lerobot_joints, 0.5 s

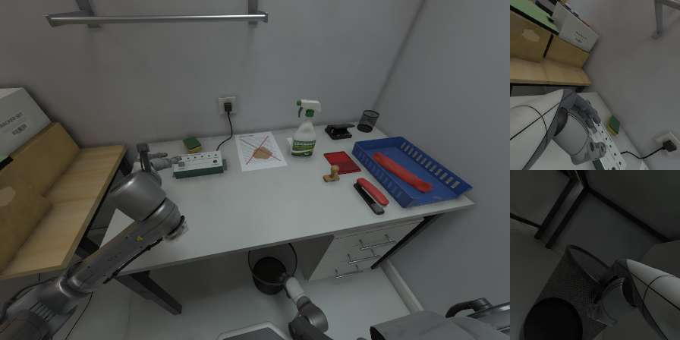R joints -4 5 -27 36 22 34 -10, 391 -213 251, 43 9 -90, 88 18 44, 7, tips 17 39 134, 24 63 135, 7 60 136, -12 65 131. L joints 31 34 -42 132 -11 -96 147, 627 154 927, 78 -51 -37, -46 -86 21, 34, tips 14 -25 134, 25 -75 135, 6 -76 135, -11 -77 131. Torso joints 592. Base. Head -11 43. Camera 134 -16 1297, 72 -15 -68, -20 -98 0
{"right_j1.pos": -4.0, "right_j2.pos": 4.6, "right_j3.pos": -27.5, "right_j4.pos": 36.0, "right_j5.pos": 22.2, "right_j6.pos": 33.7, "right_j7.pos": -9.9, "right_grip.pos": 6, "right_thumb_x.pos": 16.6, "right_thumb_y.pos": 38.7, "right_thumb_z.pos": 134.2, "right_index_x.pos": 24.4, "right_index_y.pos": 63.4, "right_index_z.pos": 135.3, "right_middle_x.pos": 6.5, "right_middle_y.pos": 59.8, "right_middle_z.pos": 135.7, "right_ring_x.pos": -11.5, "right_ring_y.pos": 65.1, "right_ring_z.pos": 131.5, "left_j1.pos": 30.9, "left_j2.pos": 33.5, "left_j3.pos": -42.4, "left_j4.pos": 132.3, "left_j5.pos": -11.0, "left_j6.pos": -96.2, "left_j7.pos": 147.5, "left_grip.pos": 33, "left_thumb_x.pos": 14.4, "left_thumb_y.pos": -25.3, "left_thumb_z.pos": 133.9, "left_index_x.pos": 25.0, "left_index_y.pos": -75.3, "left_index_z.pos": 135.0, "left_middle_x.pos": 6.4, "left_middle_y.pos": -75.8, "left_middle_z.pos": 135.1, "left_ring_x.pos": -11.3, "left_ring_y.pos": -76.6, "left_ring_z.pos": 131.1, "t1.pos": 592.5, "forward.pos": 0.0, "left.pos": 0.0, "turn_left.pos": 0.0, "pan.pos": -11.5, "tilt.pos": 42.9}

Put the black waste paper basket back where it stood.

{"right_j1.pos": -4.0, "right_j2.pos": 4.6, "right_j3.pos": -27.5, "right_j4.pos": 36.0, "right_j5.pos": 22.2, "right_j6.pos": 33.7, "right_j7.pos": -9.9, "right_grip.pos": 0, "right_thumb_x.pos": 17.6, "right_thumb_y.pos": 46.6, "right_thumb_z.pos": 131.9, "right_index_x.pos": 24.2, "right_index_y.pos": 56.7, "right_index_z.pos": 134.3, "right_middle_x.pos": 6.6, "right_middle_y.pos": 54.1, "right_middle_z.pos": 134.3, "right_ring_x.pos": -11.5, "right_ring_y.pos": 65.4, "right_ring_z.pos": 130.9, "left_j1.pos": 30.9, "left_j2.pos": 33.5, "left_j3.pos": -42.4, "left_j4.pos": 132.3, "left_j5.pos": -11.0, "left_j6.pos": -96.2, "left_j7.pos": 147.4, "left_grip.pos": 33, "left_thumb_x.pos": 13.8, "left_thumb_y.pos": -24.6, "left_thumb_z.pos": 133.8, "left_index_x.pos": 25.0, "left_index_y.pos": -75.3, "left_index_z.pos": 135.0, "left_middle_x.pos": 6.4, "left_middle_y.pos": -75.8, "left_middle_z.pos": 135.0, "left_ring_x.pos": -11.3, "left_ring_y.pos": -76.6, "left_ring_z.pos": 131.1, "t1.pos": 592.5, "forward.pos": 0.0, "left.pos": -0.2, "turn_left.pos": 0.0, "pan.pos": -11.5, "tilt.pos": 42.9}
